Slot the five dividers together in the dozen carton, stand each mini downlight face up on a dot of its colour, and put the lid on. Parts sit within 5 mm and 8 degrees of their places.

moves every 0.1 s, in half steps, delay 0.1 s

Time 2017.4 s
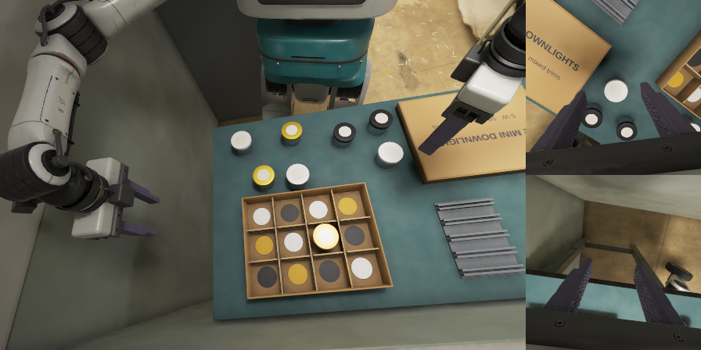C566 R416625279500600500491500600063e398566352 L565609311500600500436500423080e635547340

L506482494
hold
hold
hold
L494516506
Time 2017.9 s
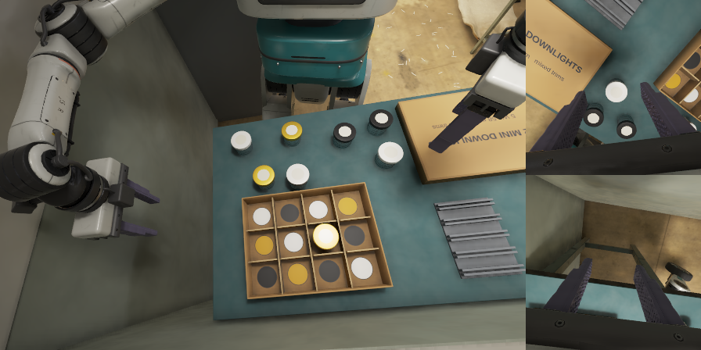C566 R416625279500600500491500600063e398566352 L566606310500600500436500423080e635546340

L486534512
L478554518
L470570525
L466584529e482504472
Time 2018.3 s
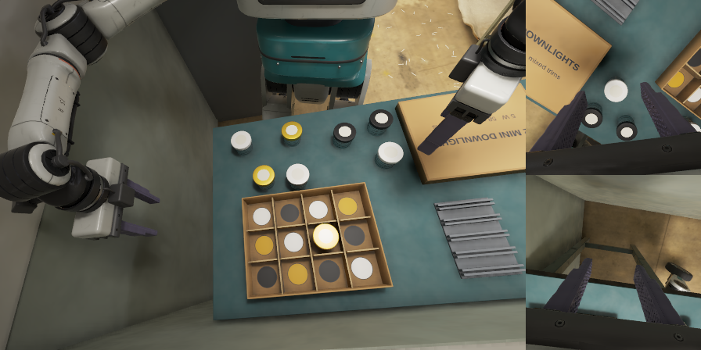C566 R416625279500600500491500600063e398566351 L564613313501600500436501423080e634547338

L465592531e475504464
L470586525e475510464
L478574518e479514468
L488556510e486514478
